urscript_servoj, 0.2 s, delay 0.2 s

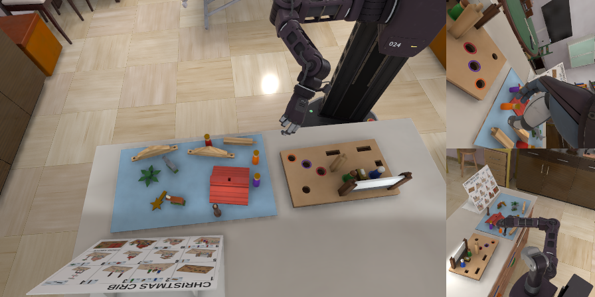R joints 109 69 -111 106 56 -64 31, 535 -358 901, 6 -41 -91, 99 14 0, 33, tips 13 16 105, 20 62 105, 5 62 105, -8 33 55, -18 33 50. Torso joints 542. Base. Camera 1023 -386 1597, -45 -19 -87, -27 96 -7
servoj([1.9088, 1.1956, -1.9437, 1.8559, 0.9752, -1.1194, 0.5429])
rq_move(149)
set_thumb([0.013, 0.016, 0.105])
set_index([0.020, 0.062, 0.105])
set_middle([0.005, 0.062, 0.105])
set_ring([-0.008, 0.033, 0.055])
set_little([-0.018, 0.033, 0.050])
set_torso([0.542])
set_base([0.000, 0.000, 0.0000])

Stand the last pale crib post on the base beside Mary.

servoj([1.8355, 1.2799, -1.9745, 1.7352, 0.7379, -1.0064, 0.3665])
set_middle([0.005, 0.063, 0.106])
set_ring([-0.008, 0.033, 0.054])
